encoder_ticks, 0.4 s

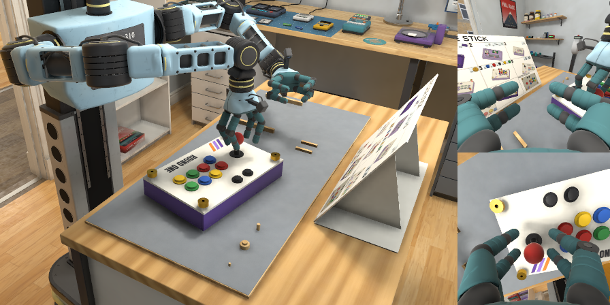R joints 103 -1 -98 68 -80 86 -7, 497 67 117, 8 -2 -100, -25 -97 0, 44, tips 18 -30 131, 19 30 131, -19 30 131, -19 -30 131. L joints 100 93 -118 118 -147 -17 -44, 529 269 178, 78 -63 -7, -63 -78 0, 39, tips 18 28 112, 19 -28 112, -19 -27 112, -19 27 112. Torso joints 653. Base. Camera 1082 -743 679, -52 68 -52, 78 63 3
3218,2035,928,2825,1140,3027,1967,44,18,-30,131,19,30,131,-19,30,131,-19,-30,131,3191,3109,701,3396,372,1859,1548,39,18,28,112,19,-28,112,-19,-27,112,-19,27,112,653,0,0,2048

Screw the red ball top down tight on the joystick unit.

3184,2038,973,2823,1122,3017,1316,43,18,-30,131,19,30,131,-19,29,131,-19,-30,131,3191,3109,701,3396,372,1859,1548,39,18,28,112,19,-28,112,-19,-28,112,-19,27,112,653,0,0,2048
